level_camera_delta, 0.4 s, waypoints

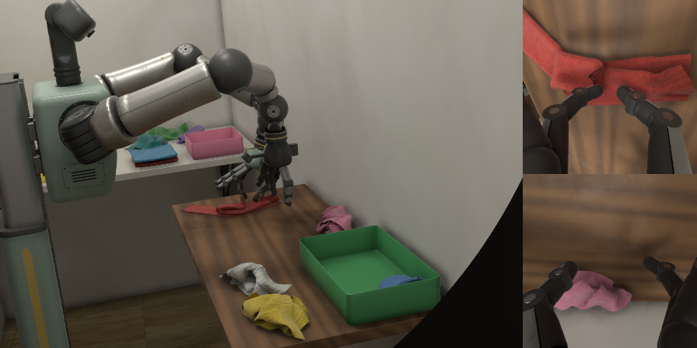R -3 582 1821, -1 100 1, -36 -1 93, 79, tips 0 -49 145, 23 101 131, 0 48 147, -23 101 131. L -92 645 2035, -34 94 -5, 93 35 12, 16, tips 0 17 145, 23 -103 129, 0 -16 146, -23 -102 130. Base. Camera 686, -3 27 96, 100 9 0

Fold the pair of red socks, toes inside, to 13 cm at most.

R500500500500500500501t500500500i500502498m500500500r500502498 L507472502501500497502t500501500i500500500m500498500r500499499 B500500500
